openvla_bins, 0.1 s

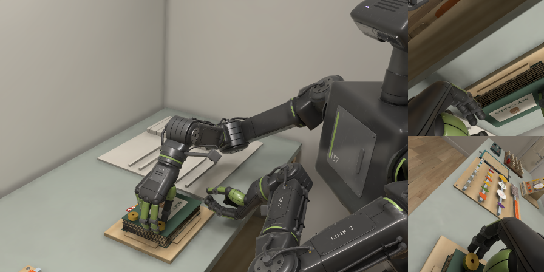R -105 203 994, -7 92 39, -52 31 -80, 24, tips 14 27 124, 24 67 125, 6 65 124, -10 40 58, -22 40 52. L 18 151 1070, -91 -23 35, 2 -86 -52, 14, tips 15 -32 124, 24 -61 125, 6 -61 125, -10 -40 66, -22 -40 59. Base. Camera 1528, 7 -90 -42

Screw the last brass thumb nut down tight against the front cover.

128 128 128 131 91 113 64 129 128 128 128 128 128 128 129 128 128 128 129 128 127 129 128 128 128 128 128 128 38 128 128 128 128 128 128 128 128 128 128 128 128 128 128 128 128 128 128
